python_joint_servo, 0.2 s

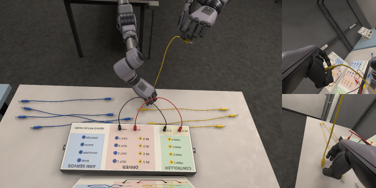R joints 63 -10 35 32 -80 -44, 687 -39 44, -17 15 -97, 55 83 3, 31, tips 15 24 124, 23 70 125, 5 70 125, -13 71 121, -33 71 110. L joints 68 -11 84 25 -88 -13, 709 67 410, 40 -35 -85, -69 49 -53, 0, tips 15 -35 109, 22 -55 111, 5 -45 63, -12 -43 56, -28 -40 51. Torso joints 354. Base. Camera 1286 -105 839, -61 3 -79, -1 100 4
right.servo_j([1.101, -0.178, 0.608, 0.557, -1.397, -0.772])
right.gripper.move(0.031)
right.move_thumb(0.015, 0.024, 0.124)
right.move_index(0.023, 0.070, 0.125)
right.move_middle(0.005, 0.070, 0.125)
right.move_ring(-0.013, 0.071, 0.121)
right.move_little(-0.033, 0.071, 0.110)
left.servo_j([1.185, -0.187, 1.465, 0.429, -1.532, -0.230])
left.gripper.move(0.000)
left.move_thumb(0.015, -0.035, 0.109)
left.move_index(0.022, -0.055, 0.111)
left.move_middle(0.005, -0.045, 0.063)
left.move_ring(-0.012, -0.043, 0.056)
left.move_little(-0.028, -0.040, 0.051)
torso.move(0.354)
base.move(0.000, 0.000, 0.000)

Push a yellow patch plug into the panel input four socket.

right.servo_j([1.043, -0.192, 0.718, 0.534, -1.441, -0.742])
right.move_index(0.022, 0.070, 0.125)
left.servo_j([1.187, -0.187, 1.463, 0.429, -1.530, -0.230])
left.move_thumb(0.019, -0.054, 0.098)
left.move_index(0.021, -0.036, 0.096)
left.move_little(-0.028, -0.040, 0.052)
